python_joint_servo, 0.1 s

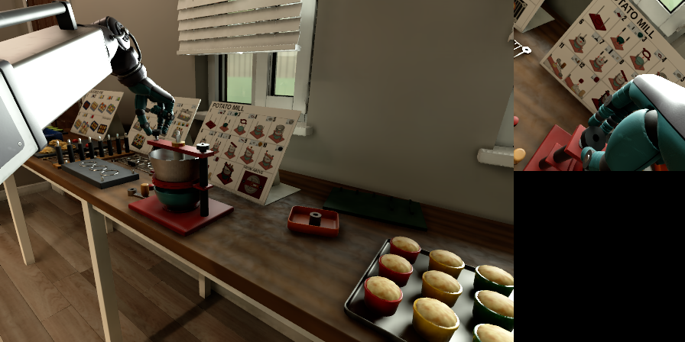R joints -37 109 221 -23 -79 39, 690 416 210, 0 1 -100, 100 -5 0, 22, tips 15 28 122, 23 65 123, 6 65 123, -8 28 64, -17 31 56. Torso joints 545. Base. Camera 229 -182 331, 81 49 -30, 53 -85 4
arm.servo_j([-0.651, 1.899, 0.221, -0.401, -1.385, 0.680])
arm.gripper.move(0.022)
arm.move_thumb(0.015, 0.028, 0.122)
arm.move_index(0.023, 0.065, 0.123)
arm.move_middle(0.006, 0.065, 0.123)
arm.move_ring(-0.008, 0.028, 0.064)
arm.move_little(-0.017, 0.031, 0.056)
torso.move(0.545)
base.move(0.000, 0.000, 0.000)

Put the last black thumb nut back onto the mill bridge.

arm.servo_j([-0.652, 1.890, 0.219, -0.401, -1.377, 0.683])
arm.gripper.move(0.007)
arm.move_thumb(0.016, 0.038, 0.120)
arm.move_index(0.023, 0.060, 0.121)
arm.move_middle(0.006, 0.059, 0.121)
arm.move_ring(-0.009, 0.029, 0.063)
arm.move_little(-0.016, 0.031, 0.057)
